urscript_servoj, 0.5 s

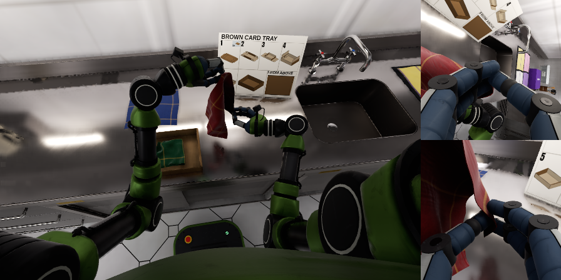R joints 22 -4 112 77 -98 30, 550 -183 185, 81 48 -34, 50 -86 -1, 0, tips 0 -6 146, 12 5 147, -12 3 148. L joints -19 16 126 62 -60 131, 549 -104 407, 47 -73 -51, 0 -57 82, 0, tips 0 5 146, 12 0 146, -12 -5 148. Torso joints 725. Base. Camera 98 -11 813, 48 -7 -88, -15 -99 0
servoj([0.3804, -0.0741, 1.9628, 1.3420, -1.7133, 0.5241]) # right
rq_move(255) # right
set_thumb([0.000, -0.006, 0.146]) # right
set_index([0.012, 0.005, 0.147]) # right
set_middle([-0.012, 0.003, 0.148]) # right
servoj([-0.3245, 0.2800, 2.1937, 1.0774, -1.0455, 2.2830]) # left
rq_move(255) # left
set_thumb([0.000, 0.005, 0.146]) # left
set_index([0.012, 0.000, 0.146]) # left
set_middle([-0.012, -0.005, 0.148]) # left
set_torso([0.725])
set_base([0.000, 0.000, 0.0000])

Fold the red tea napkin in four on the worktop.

servoj([0.3903, -0.0699, 1.9543, 1.3475, -1.7207, 0.5195]) # right
set_thumb([0.000, 0.009, 0.139]) # right
set_index([0.012, -0.007, 0.142]) # right
set_middle([-0.012, -0.011, 0.141]) # right
servoj([-0.3351, 0.2827, 2.1885, 1.0668, -1.0413, 2.2837]) # left
set_thumb([0.000, -0.009, 0.138]) # left
set_index([0.012, 0.010, 0.141]) # left
set_middle([-0.012, 0.010, 0.141]) # left
set_base([0.000, -0.063, 0.0026])
